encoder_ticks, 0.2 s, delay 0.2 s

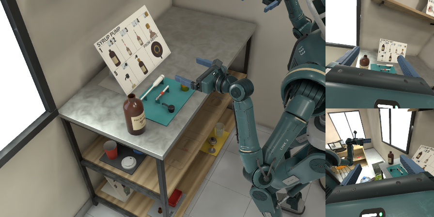R joints 37 44 7 128 -70 68 -18, 376 -154 425, 31 95 -7, 95 -30 10, 110. L joints 13 47 33 140 -122 70 17, 433 343 399, 98 -19 -8, -19 -98 2, 110. Torso joints 419. Base. Camera -19 1202 1140, 40 -60 -69, -86 -50 -7
2466,2544,2130,3502,1250,2827,1841,110,2195,2586,2425,3642,662,2848,2237,110,419,0,0,2048

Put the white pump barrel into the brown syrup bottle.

2470,2544,2125,3502,1247,2825,1843,110,2194,2584,2427,3639,663,2846,2233,110,419,29,16,2094
